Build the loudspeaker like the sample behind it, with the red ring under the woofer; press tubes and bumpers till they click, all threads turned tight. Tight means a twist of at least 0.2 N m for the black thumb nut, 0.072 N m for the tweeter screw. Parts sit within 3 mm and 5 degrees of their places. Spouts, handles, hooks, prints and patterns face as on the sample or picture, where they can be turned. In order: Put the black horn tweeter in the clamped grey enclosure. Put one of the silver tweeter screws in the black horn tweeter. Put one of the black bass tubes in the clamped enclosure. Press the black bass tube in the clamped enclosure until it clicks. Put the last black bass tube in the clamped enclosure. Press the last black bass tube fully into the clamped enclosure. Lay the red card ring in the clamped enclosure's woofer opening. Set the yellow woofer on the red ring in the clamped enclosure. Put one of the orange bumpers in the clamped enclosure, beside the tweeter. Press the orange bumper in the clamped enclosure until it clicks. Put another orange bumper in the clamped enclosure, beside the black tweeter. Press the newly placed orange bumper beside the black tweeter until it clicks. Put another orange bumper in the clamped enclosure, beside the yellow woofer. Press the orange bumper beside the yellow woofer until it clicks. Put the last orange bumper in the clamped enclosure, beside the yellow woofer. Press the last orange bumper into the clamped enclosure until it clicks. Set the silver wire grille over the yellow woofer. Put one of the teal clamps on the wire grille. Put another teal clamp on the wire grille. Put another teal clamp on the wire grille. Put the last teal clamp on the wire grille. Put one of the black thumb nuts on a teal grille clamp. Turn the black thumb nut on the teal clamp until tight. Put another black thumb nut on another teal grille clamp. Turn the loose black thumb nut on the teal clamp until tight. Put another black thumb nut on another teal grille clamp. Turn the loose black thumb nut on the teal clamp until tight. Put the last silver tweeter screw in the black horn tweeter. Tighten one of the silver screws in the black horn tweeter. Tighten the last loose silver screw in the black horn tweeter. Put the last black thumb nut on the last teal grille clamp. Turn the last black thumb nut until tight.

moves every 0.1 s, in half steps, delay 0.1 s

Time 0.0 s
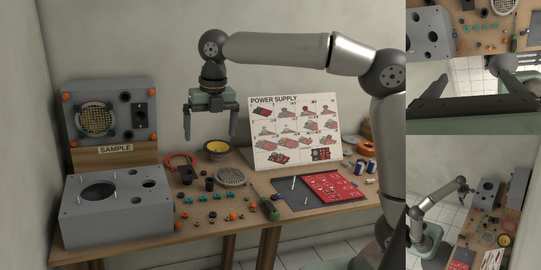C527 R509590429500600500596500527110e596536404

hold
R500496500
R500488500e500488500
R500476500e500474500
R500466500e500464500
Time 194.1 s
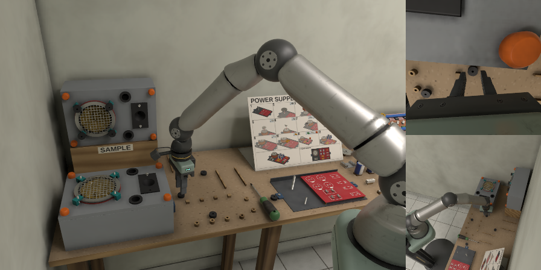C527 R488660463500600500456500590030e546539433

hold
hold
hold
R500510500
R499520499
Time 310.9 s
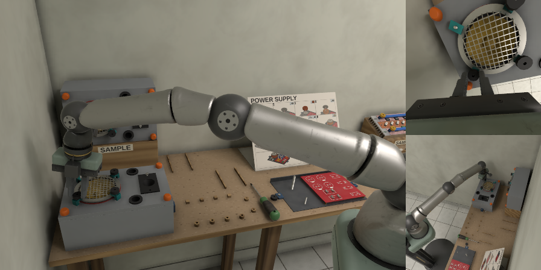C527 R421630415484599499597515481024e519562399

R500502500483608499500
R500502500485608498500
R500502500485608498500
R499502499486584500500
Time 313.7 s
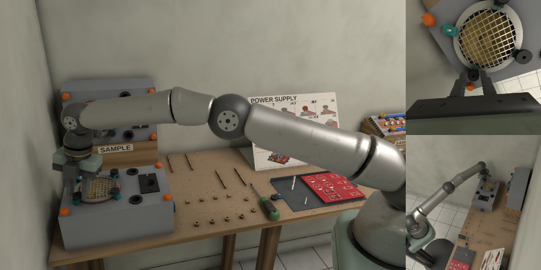C527 R421631415484599499599516498030e519561399

R500502500504466499500
hold
hold
hold
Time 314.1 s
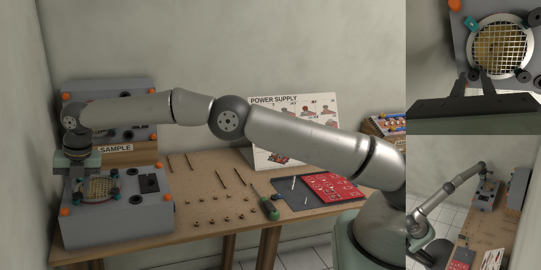C527 R421631415485599498594515531030e519563400

R500500500500500500470
hold
hold
hold
R500500500496522501500
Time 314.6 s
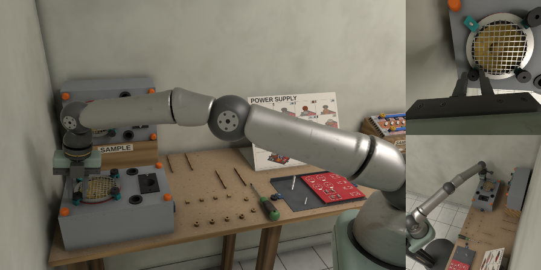C527 R421631415485599498594515531024e519563400

R500500500490562501500
R500500500486588500500
R499502501486594500500
R499502501489576500500
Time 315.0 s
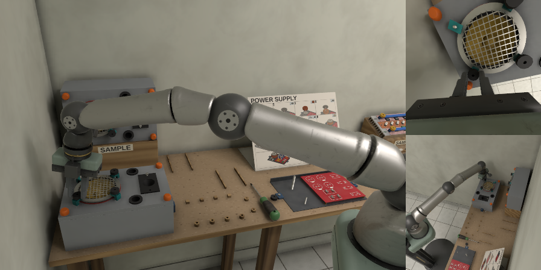C527 R421630415485599498598515484024e519562399

R500502500494538500500
hold
hold
R500502500494538500500
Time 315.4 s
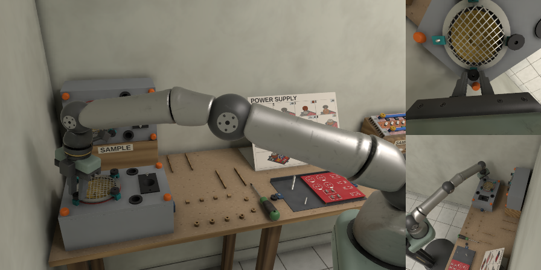C527 R421630415485599499590514459024e519562398

R500502500489574500500
R500502500486584500500e499498501
R500502500487578498500
R500502500492550500500
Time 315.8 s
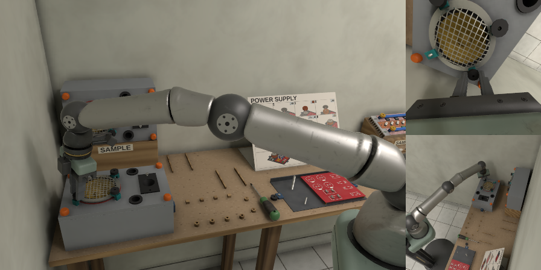C527 R421630415485599498559508420024e518562398

R499502499499520501500
hold
hold
R500502500500502500510
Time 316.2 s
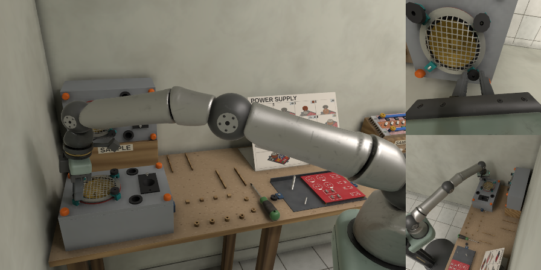C527 R421630415484599498547506412024e519561398

R500502500500502500508
hold
hold
R500498500
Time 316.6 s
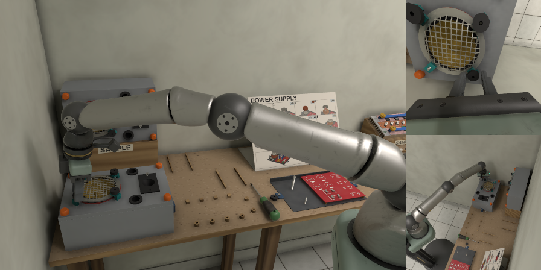C527 R421631415484599499546506412032e519561398

R500486500500498500500
R501474501500494500500
R503472503501484501500
R505474506504474504500
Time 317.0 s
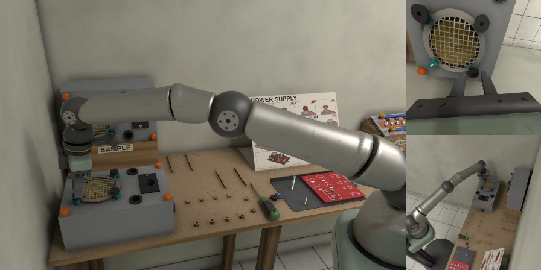C527 R422626415484599498552507415032e519559398

R510474507506468503500
R512474508506464503500
R514478509506464503500
R519476512507464504500
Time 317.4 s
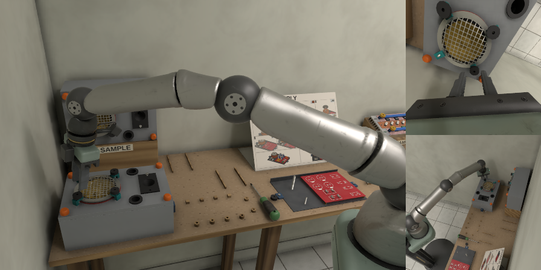C527 R424621416482598498570511429032e522552400

R521478513505464506500
R522480515506464503500
R523482516506464503500e526466525
R525484518507464504496e529464528
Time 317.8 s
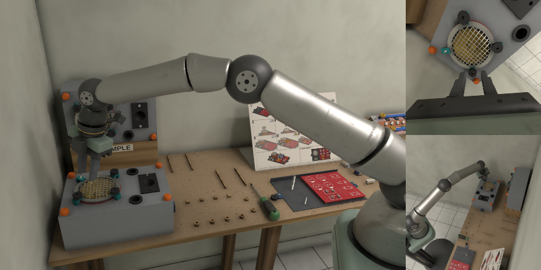C527 R429617420480598497586517452032e527542403

R529484519507466504500
R529486519507466504496
R530488521507464504500
R532490522507464504496
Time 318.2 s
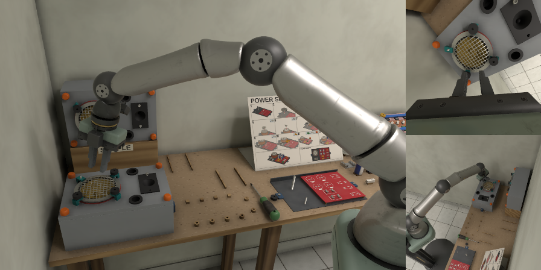C527 R436613425476597497596523482024e536532410

R532492522508466503500
R533494524508466503497
R536496524507466504500
R536498524508466506500
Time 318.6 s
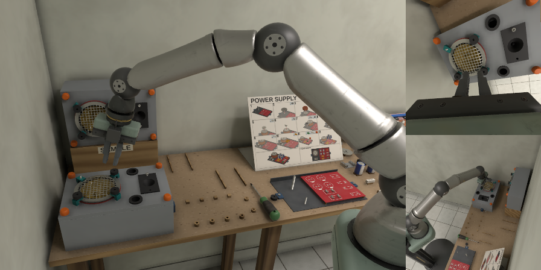C527 R443612430474596496596526510017e543526415

R536500524510464505500
R536500524510464505500
R536502527510466505500
R536504524510466505500
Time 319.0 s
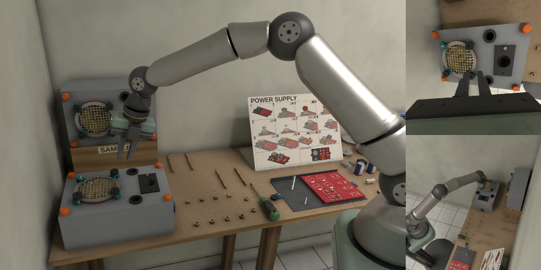C527 R452612435471596496588528538017e551522420

R536508524510466505500
R537508525510466505500e534496534
R536512524510466505500
R533514524510466505500
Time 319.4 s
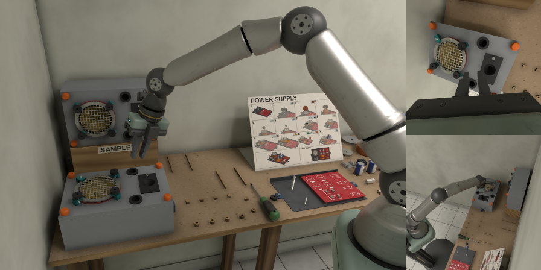C527 R459613440469595495576528559017e557520425

R532514522510466505500
R535518522510466505500
R532520522511466506500
R530522521513466505500
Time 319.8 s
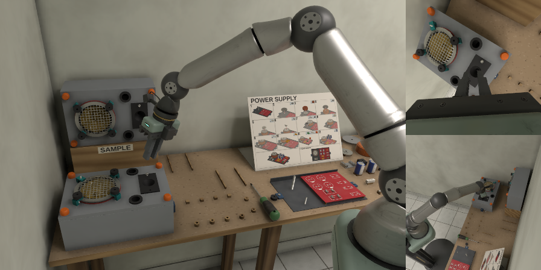C527 R466617445466594494556525579017e564520431

R529524519513466505500
R528526518511466506500
R526528519513466505500
R523530516513466505500
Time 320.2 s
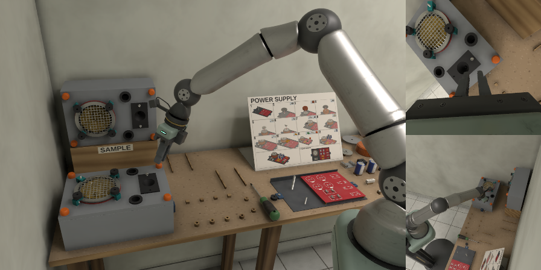C527 R473623449464593494532518593017e570521437

R522534515513466505500
R521534513511466506500
R517538512511468506500
R515540510513468505500
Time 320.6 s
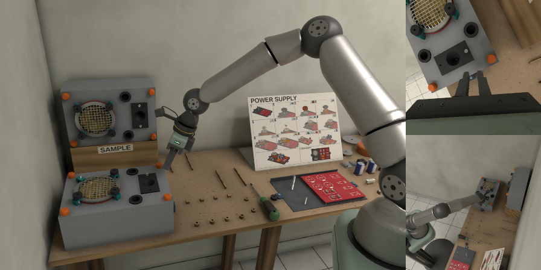C527 R477630453462592493505510599017e574525443

R512546508513468505500
R510554507511474506500
R507574504506486503500e488544525
R503588500503496500500e475550520
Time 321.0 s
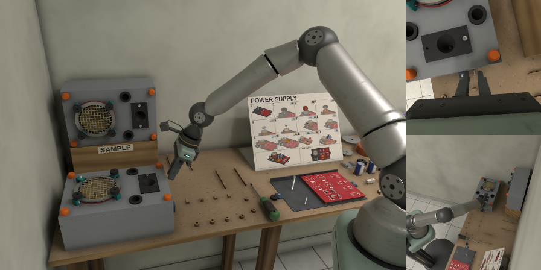C527 R480644454460591492483501599017e574535450

R500582500e470544512
R500564500500500500500e476534506
R501542501e484522504
R501526501e490512501
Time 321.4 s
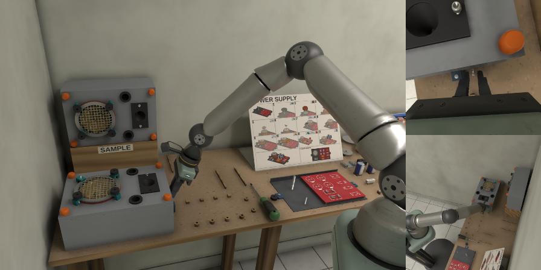C527 R480659454460591492483500598017e569543453

Re494506500
R500502500
hold
hold
R499512499500498500500
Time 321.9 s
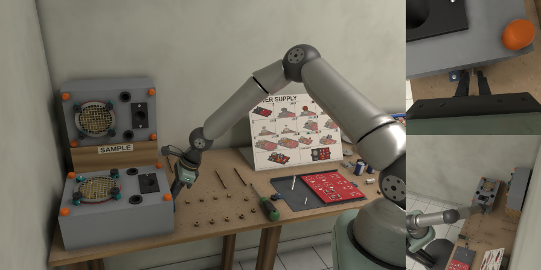C527 R480660454460591493483500599017e568544453

R500524497
R500526497500496500500
R499518499
R499510501
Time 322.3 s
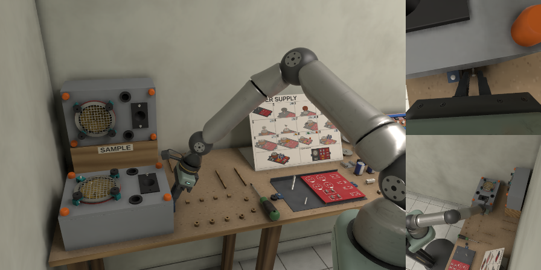C527 R480665454460591492481500598017e567547453

R500504500
R500502500500500500483
hold
hold
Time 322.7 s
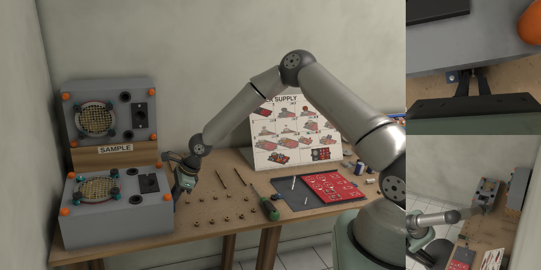C527 R480666454460591492480500598008e567548454

hold
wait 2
R501488499
R503470497501498499500
R507452493510494493500
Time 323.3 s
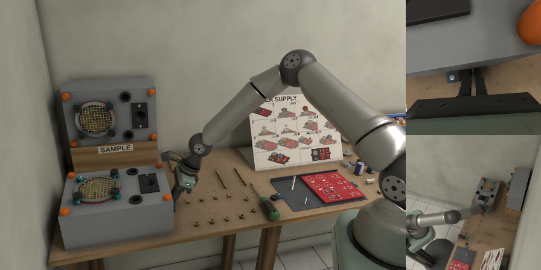C527 R480664454460591492480500598008e568545453

R515442486519492485500
R525438477523488481500
R531438469523486478500
R537440463525486477500e484426424
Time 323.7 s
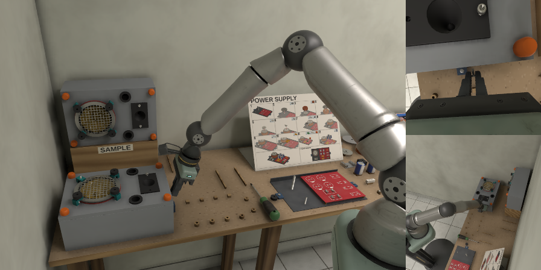C527 R485651450471596503472489595008e564527439

R540444458525486474500
R538448456524488475500
R534452455524486475500
R527454456522486474500
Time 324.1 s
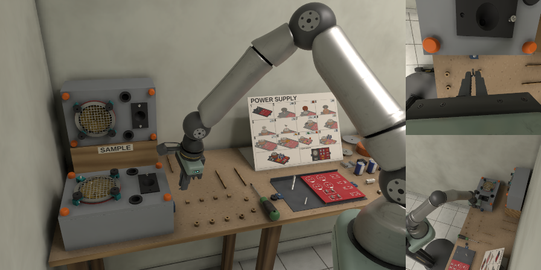C527 R493638440487597519459478589008e562514422

R518458458521486472500
R507464463519486471500
R498468469519488471500
R485472475519488474500
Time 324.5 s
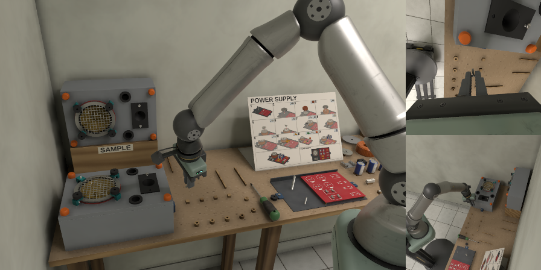C527 R496630432503595532446475580008e559511413

R474476481518486472500
R464482487518488470500
R455486493518488470500
R449492498517488471500
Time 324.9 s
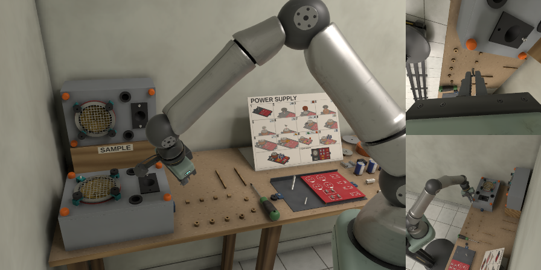C527 R490624428521585547432478570008e545519406

R443496504517488471500
R442502508517488471500e430578481
R442508508515490469500
R449512510515490469500
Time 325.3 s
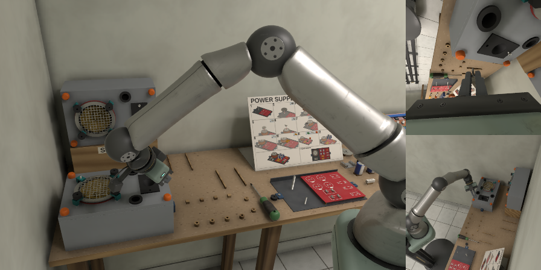C527 R477624429535572559422488562008e530535402

R459516508514492471500
R470520506511494479500
R480522505508496485500
R491520503
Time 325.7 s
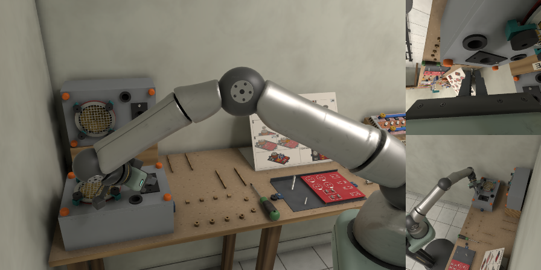C527 R469628430545559567418498557008e521552396

R496520501501498499500
R499510501
hold
hold
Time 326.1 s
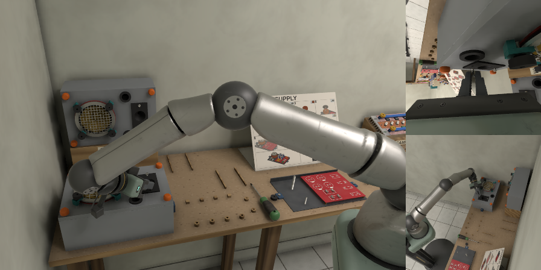C527 R468631431546557568417499556008e520554396

R500502500
R500504500
R500508500
R500510500
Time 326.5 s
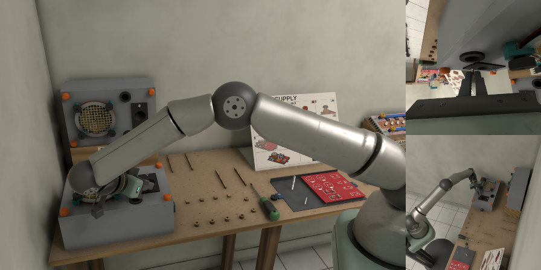C527 R468632431546557568417499556008e520554396

R500510500
R500510500
hold
hold
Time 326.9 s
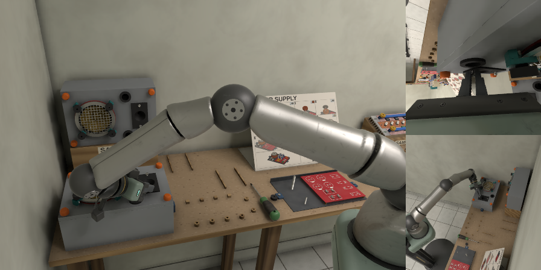C527 R468634431546557568417499556008e520555395

hold
R500500500500500500510
R500500500500500500508
hold
hold
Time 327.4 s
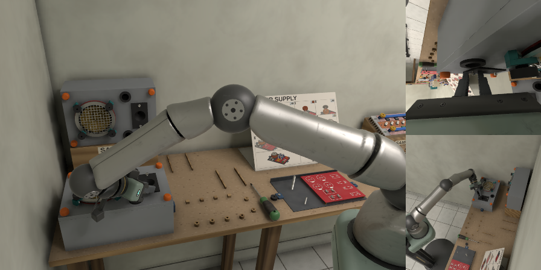C527 R468634430546557568417499556016e519556395

R500496500497500500500
R500492500496500501500
R500490500490498504500
R500492500479494506500
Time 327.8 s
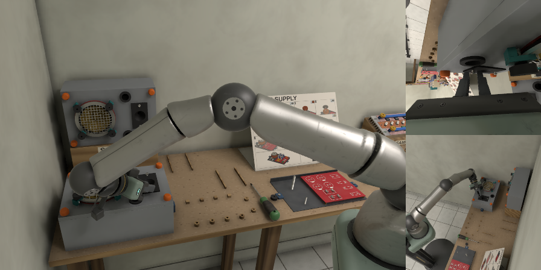C527 R468633431545558567417500556016e520554396

R501494501471492507500
R501496501469492510500
R500496500468492513500
R500494500470492512500e534466548
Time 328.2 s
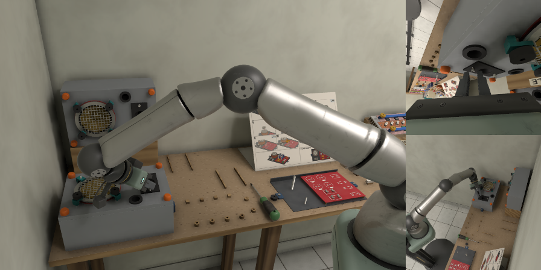C527 R468631431538573557414505551016e525546403

R500496500469490510500
R499498501468490513500
R500498500470490515500
R501500499470490515500
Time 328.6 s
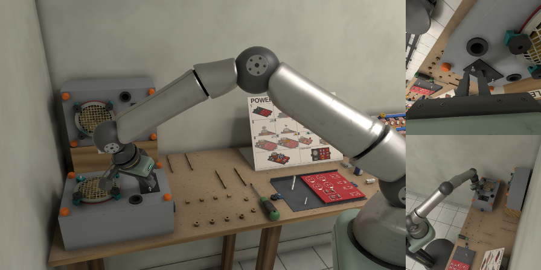C527 R468630431526588540410508543016e533539413

R500502500470490515500
R500502500470488515500
R500502500471488516500
R500504500473490515500
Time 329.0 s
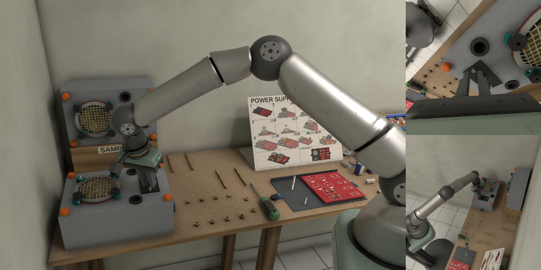C527 R468631430513597520406506533016e541535423

R500504500477492513500
R499504501481492512500
R500504500487494509500
R500510500493498504500
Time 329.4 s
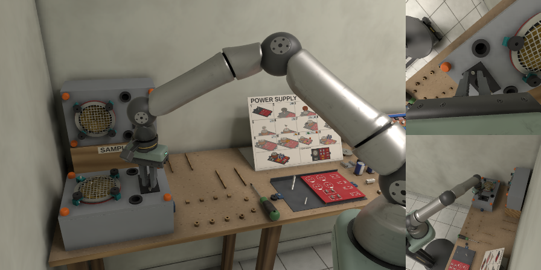C527 R468631431502600503403501525016e548534431

R499510499497478500500
R500504500500440500500e505518520
R501500501500414500500
R501500501500408500500
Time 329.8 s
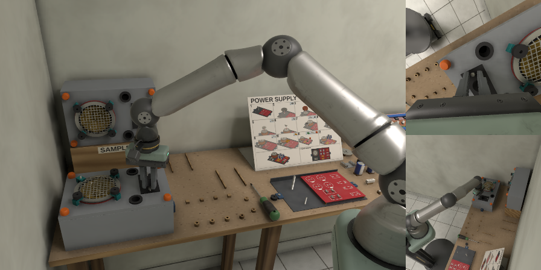C527 R468633431500600500400500494016e550538436

R500502500500408500500
R500500500500406500500
R499500501500428500500e505520517
R500500500500466500500
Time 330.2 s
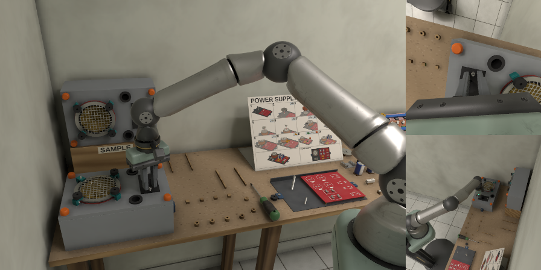C527 R468633431500600500423500436016e551541439

hold
hold
hold
R500508500
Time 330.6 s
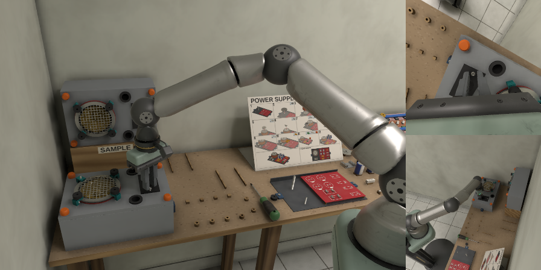C527 R468633431500600500434500425016e552542441

R500512500
R500508500
R500502500
R500500500500500500484
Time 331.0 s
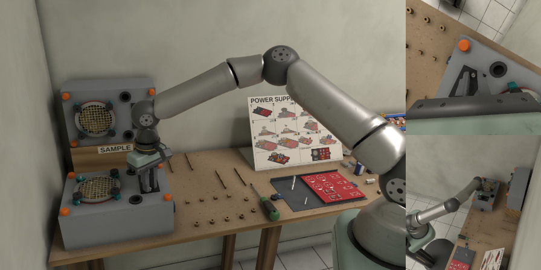C527 R468634431500600500433500425016e551543441

hold
hold
hold
hold
hold
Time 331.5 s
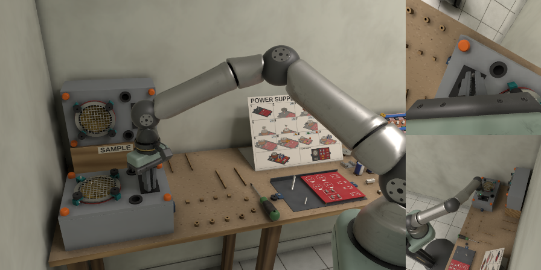C527 R468634431500600500433500425007e551543441

R499500499500544500500
R499500499500586500500
R499500499500600500500
R500500500500602500500e495480480
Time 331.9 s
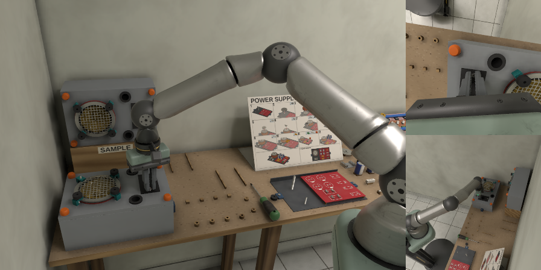C527 R468634431500600500405500469007e550540437

R500500500501600501500
R499500499500600500500
R499502499500602500500
R499502499500602500500e492484477
